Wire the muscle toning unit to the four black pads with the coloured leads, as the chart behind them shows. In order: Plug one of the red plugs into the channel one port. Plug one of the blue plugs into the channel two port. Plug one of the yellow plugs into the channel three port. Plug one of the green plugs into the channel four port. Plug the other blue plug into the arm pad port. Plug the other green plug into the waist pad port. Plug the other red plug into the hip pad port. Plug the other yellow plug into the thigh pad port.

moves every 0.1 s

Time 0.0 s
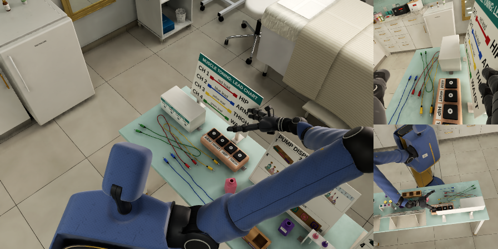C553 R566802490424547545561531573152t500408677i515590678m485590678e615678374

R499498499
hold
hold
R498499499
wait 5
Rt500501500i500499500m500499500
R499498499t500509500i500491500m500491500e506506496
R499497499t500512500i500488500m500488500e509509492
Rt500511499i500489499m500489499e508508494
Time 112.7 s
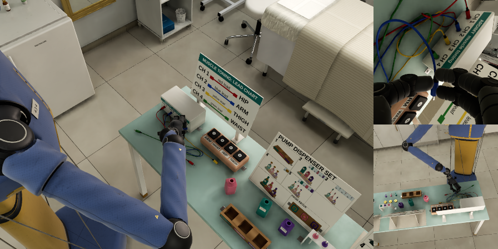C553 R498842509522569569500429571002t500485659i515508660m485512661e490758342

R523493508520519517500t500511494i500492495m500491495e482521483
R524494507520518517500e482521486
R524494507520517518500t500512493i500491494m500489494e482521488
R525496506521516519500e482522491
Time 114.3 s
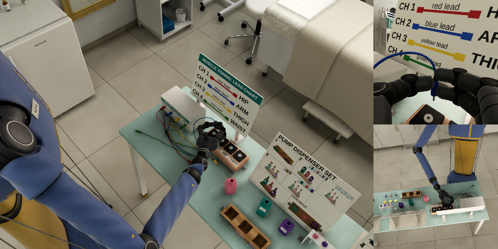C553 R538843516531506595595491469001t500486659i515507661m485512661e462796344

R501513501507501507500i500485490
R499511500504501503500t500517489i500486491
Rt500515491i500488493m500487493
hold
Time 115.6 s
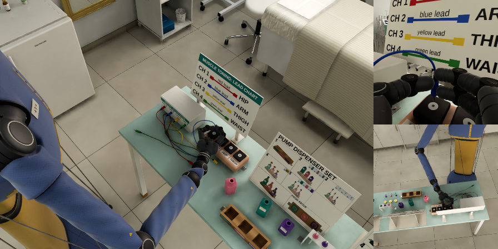C553 R539851516532505595595500468001t500486660i515507661m485512661e459800347

R498504500
R499503500
R499504500
R498503501
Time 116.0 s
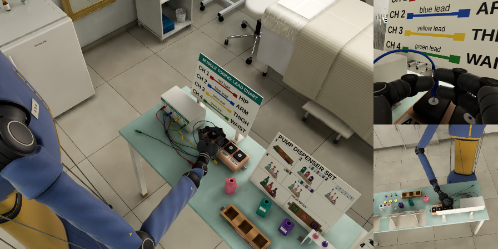C553 R538853516532506595595500468001t500486660i515507661m485512661e459801348

R498503501
R499504501
R499504501t500516489i500487491m500485492
Rt500518488i500485490m500484491
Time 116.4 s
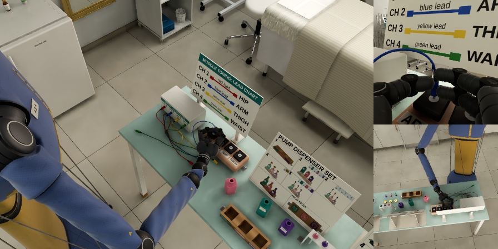C553 R538854516532506595595500468001t500486660i515507661m485512661e459801349

Rt500520486i500484489m500482490
hold
hold
R498501500
R498501499
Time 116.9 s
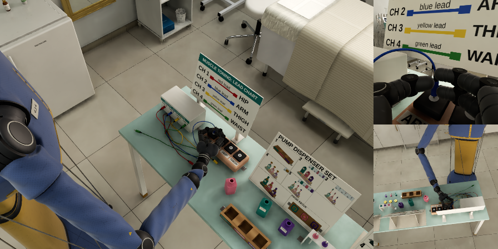C553 R538854516532506595595500468001t500486660i515507661m485512661e458801349

R498502499501500499500
R498503500
R498504500500500500500
R498505500
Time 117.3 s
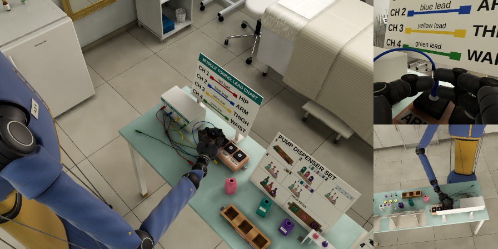C553 R538855516531505595595500469001t500486660i515507661m485512661e458802349

R498506500
R498507500e502500502
R498508500
R498509500
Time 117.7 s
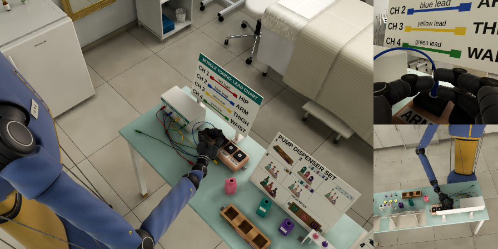C553 R538856516532505595595500468001t500486660i515507661m485512661e459802350

hold
hold
R498502500
R497500500
R497498500
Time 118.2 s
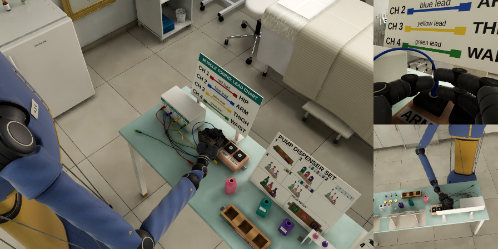C553 R538856516532505595595500468001t500486660i515507661m485512661e458802349

R497497500
hold
Rt500518487i500485490m500483490
Rt500520486i500483489m500482489
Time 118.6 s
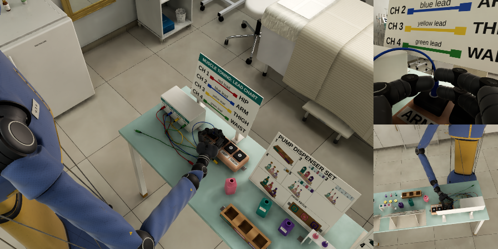C553 R538856516532505595595500468001t500486660i515507661m485512662e458802349

hold
R498498500
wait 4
Rt500515489i500488491m500486491
R498497500t500504495i500501496m500497496
Rt500493499i500512498m500507498
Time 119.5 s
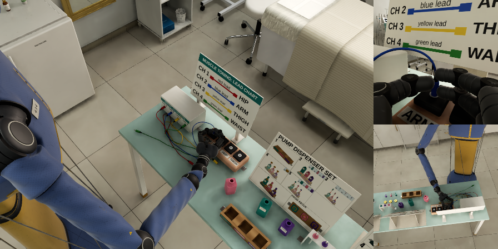C553 R538856516532505595595500468002t500486659i515509660m485513661e458802349

Rt500490500i500514499m500509499
Rt500490501i500512501m500509500
Rt500496500i500505501m500504500
Rm500501500
hold
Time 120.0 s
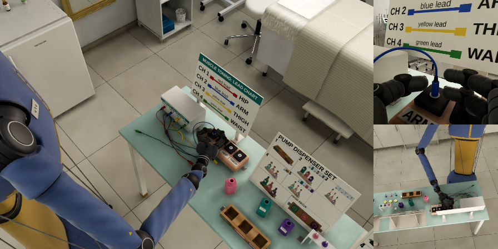C553 R538856515531505595595500468022t500477659i515521660m485521660e458802349

hold
R498498500
R497495495
R495493489
R494492486498500497500
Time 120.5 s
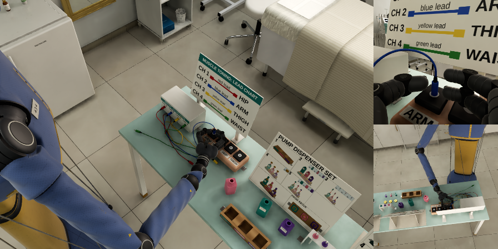C553 R537854513532505595595500468022t500477659i515521660m485521660e458801346

R493491487496499494500
R492492490492498489500
R491493494489498485500
R488492496485497480500e516478485
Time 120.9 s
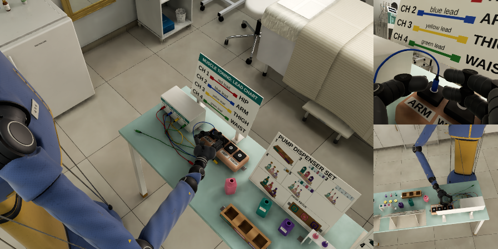C553 R534852508531511594594482471022t500477659i515521660m485521660e460796338

R485492497483495477500e519475485
R483493497482494475500e518474487
R480494499481493475500e517476489
R479494500481492476500e517477492
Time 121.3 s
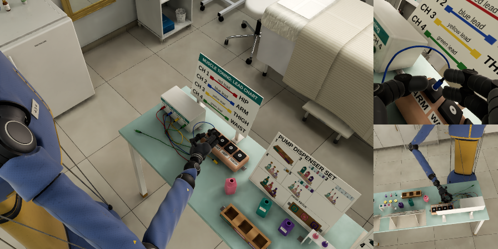C553 R528850507530524592582444487022t500477659i515521660m485521660e467785333

R478495501481491476500e517478494
R478495502482490476500e517478498
R478496503482488477500
R478497503481487477500
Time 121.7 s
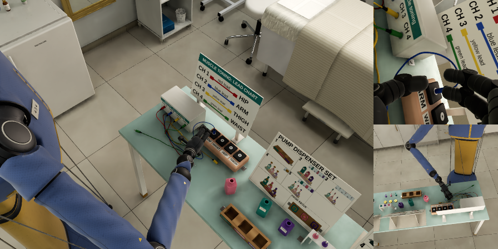C553 R518849507528538588556419516021t500477659i515521660m485521660e474776331

R477497504481487477500
R476498505482486478500
R475498505482485479500e517481509
R475498505482484479500e519480511
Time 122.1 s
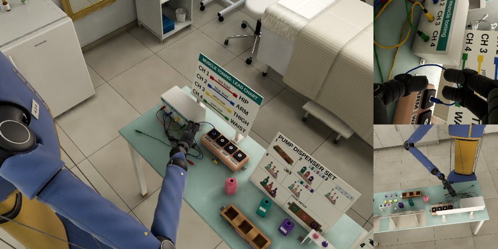C553 R509849508526551582520414547021t500477659i515521660m485521660e481769334

R476499506483483479500e518482513
R476500506483482480500e518483516
R476499506483481481500
R476500506483481481500
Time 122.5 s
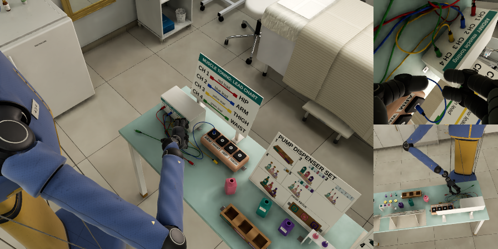C553 R499850510523563575480428567021t500477659i515521660m485521660e488762340

R475500507483480482500
R475501506483479483500
R475501507484478484500e520479530
R475502507484477484500
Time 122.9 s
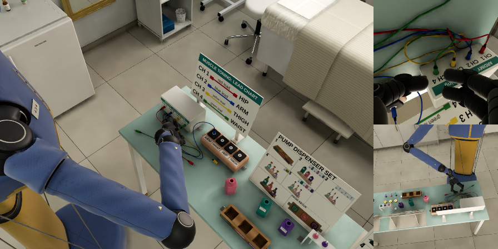C553 R488851512520573565442455568021t500477659i515521660m485521660e495756351

R476502507484477485500
R475503507484477486500
R474503508484476486500e516481544
R475503508485475487500e515479546
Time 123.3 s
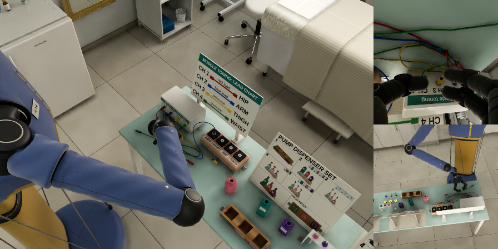C553 R478853514516582555414485548021t500477659i515521660m485521660e502748367

R475504508485474489500e513479547
R474505508485473490500e511480549
R474505508486473490500e508481551
R475505508486473491500e506481551
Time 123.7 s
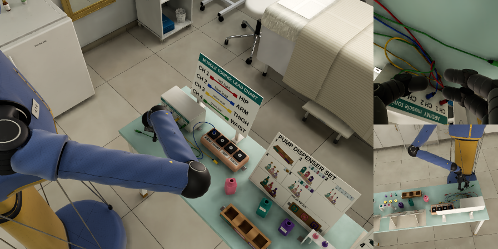C553 R468855517512589543401508511021t500477659i515521660m485521660e506740387

R475505508486473492500e503482552
R476506508487472493500e500483552
R475507509487472494500
R476507508488472495500
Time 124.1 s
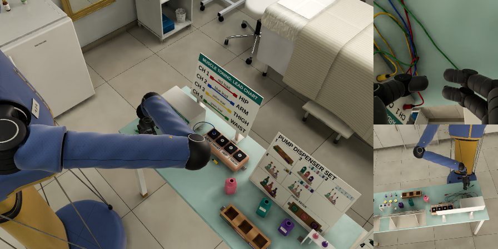C553 R458859519507595530407517467021t500477659i515521660m485521660e506733409

R476508508488471495500
R477509508488470496500
R478509508489470498500e490487547
R480509507490471499500e489488543
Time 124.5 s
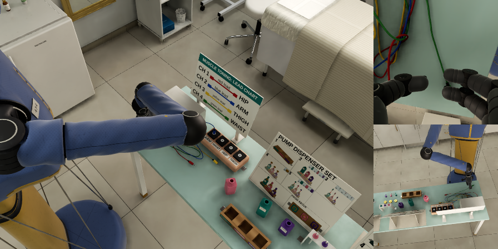C553 R449863522502599516432514428021t500477659i515521660m485521660e503728429

R481509507490472499500e487493541
R483510505491475500500e487497535
R486509504493478501500
R490508503495483501500
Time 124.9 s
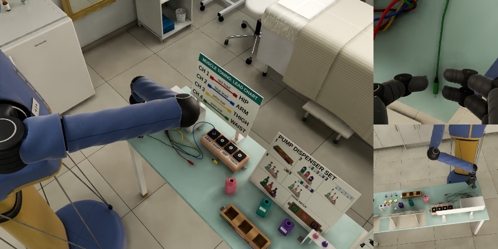C553 R442867523498600504464504407021t500477659i515521660m485521660e497726444

R492508503497489500500
R494505502498495500500
R497502501499498500500
hold
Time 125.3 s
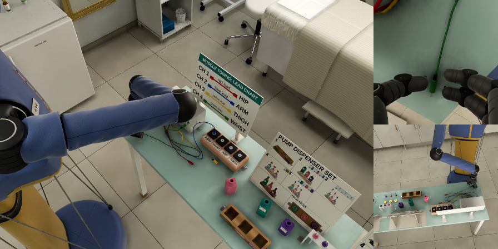C553 R440870524498600501475500403021t500477659i515521660m485521660e495726449

R499499500
Rt500503500i500497500m500498500
R499500501500501500500t500502500i500499500m500499500
R498503502t500507497i500495498m500495498
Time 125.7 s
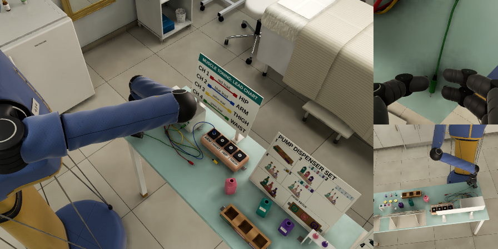C553 R440870524498600501474500403018t500479659i515520660m485520660e495726449

R498505502500502500500t500501500i500499500m500499500
R498505502t500505498i500495498m500496499
R498504502500501500500t500499501i500499501m500499501
R497504502t500502499i500497499m500497499
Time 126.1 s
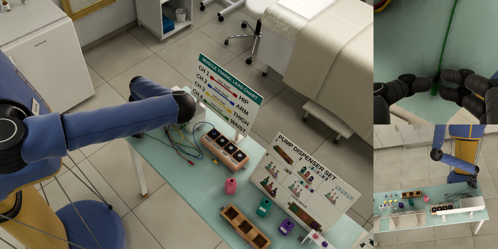C553 R440873525497600501472500404011t500483657i515516659m485517659e494728449

R496504501t500498501i500501501m500501501
R496504501t500499501m500500501
R497503501m500501501
R497503502
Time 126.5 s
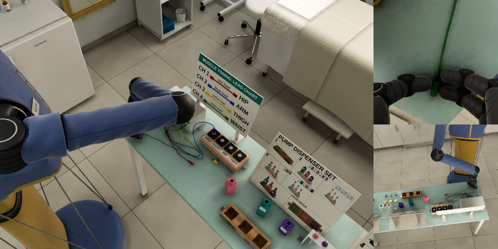C553 R438875525497600501472500404012t500482658i515517660m485517660e494730450

R496503501
R497502501
R498500500
hold
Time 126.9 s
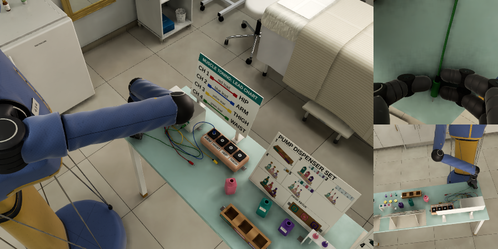C553 R438876525497600501472500404012t500482658i515517660m485517660e493731451

hold
Rt500504500i500496500m500496500
Rt500505500i500495500m500495500
R499500501i500495500m500495500
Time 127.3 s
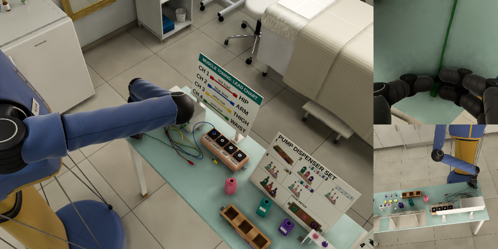C553 R438876525497600501472500404006t500485658i515513660m485514660e493731450

Rt500501500i500495500m500495500
R499500500t500498500i500495500m500501500
Rt500505497i500495497m500495497
Rt500513492i500490494m500489494
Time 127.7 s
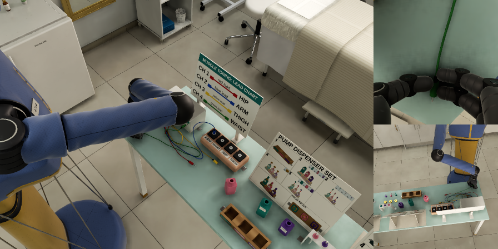C553 R438876525497600501472500404003t500485658i515510660m485512660e493731450

Rt500519489i500487492m500485492
Rt500514492i500489494m500488494
Rt500513493i500490495
Rt500515491i500489493m500487493
Rt500516490i500487493m500486493
Rt500517489i500487492m500485492
R498497500i500486492
